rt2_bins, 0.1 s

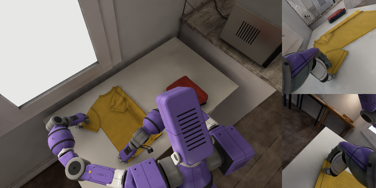R 257 229 16, 0 1 -100, -24 97 1, 23, tips 15 28 124, 21 66 126, 4 66 125, -12 67 122. L 559 421 17, 1 -3 -100, -38 93 -3, 22, tips 15 -28 124, 21 -65 125, 4 -66 126, -12 -66 122. Base. Camera 46 231 1114, 46 -18 -87, -38 -93 -1

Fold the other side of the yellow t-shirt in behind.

0 128 128 128 128 128 128 193 128 128 128 128 128 128 128 128 128 128 128 128 128 128 128 128 128 128 195 128 128 128 128 128 128 128 128 128 128 128 128 128 128 128
